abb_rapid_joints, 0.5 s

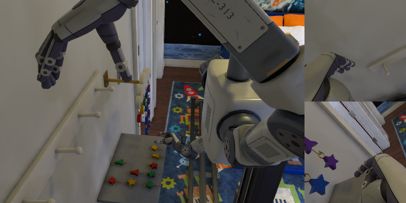R joints -34 15 -3 81 86 55 41, 285 -467 95, 95 -24 -20, -26 -96 -6, 38, tips 15 10 125, 15 83 125, 7 43 74, -10 41 65, -21 39 59. L joints 0 136 43 73 125 -96 15, 414 368 921, 0 0 -100, -100 0 0, 96, tips 15 12 123, 21 -106 124, 4 -106 125, -13 -107 122, -28 -104 102. Torso joints 941. Base. Camera 310 763 1120, 1 -85 -53, -100 -1 0
T_ROB_R: MoveAbsJ [-33.7,15.1,-2.7,80.9,86.0,55.4,41.1], vmax, fine, tool0;
T_ROB_R: g_MoveTo 38.0;
T_ROB_R: Set_thumb [14.8,10.4,124.7];
T_ROB_R: Set_index [15.3,83.3,125.1];
T_ROB_R: Set_middle [6.6,43.4,73.9];
T_ROB_R: Set_ring [-9.8,40.7,65.4];
T_ROB_R: Set_little [-21.4,38.9,59.3];
T_ROB_L: MoveAbsJ [-0.4,136.0,42.7,73.0,124.7,-95.5,15.4], vmax, fine, tool0;
T_ROB_L: g_MoveTo 96.0;
T_ROB_L: Set_thumb [15.0,12.0,123.1];
T_ROB_L: Set_index [21.1,-105.6,124.2];
T_ROB_L: Set_middle [4.0,-106.2,125.3];
T_ROB_L: Set_ring [-12.6,-106.9,121.5];
T_ROB_L: Set_little [-28.2,-104.4,102.2];
Set_torso [941.2];
Set_base [0.0,0.0,0.0];

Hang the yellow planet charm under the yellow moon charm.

T_ROB_R: MoveAbsJ [-35.2,12.7,2.4,93.1,117.0,50.9,-1.4], vmax, fine, tool0;
T_ROB_R: Set_thumb [14.9,10.3,124.6];
T_ROB_R: Set_index [15.3,83.4,125.0];
T_ROB_R: Set_middle [6.6,43.9,73.4];
T_ROB_R: Set_ring [-9.9,40.2,65.5];
T_ROB_R: Set_little [-21.3,39.0,59.5];
T_ROB_L: MoveAbsJ [-0.4,136.1,42.7,72.9,124.8,-95.6,15.4], vmax, fine, tool0;
Set_base [0.0,-0.1,0.0];
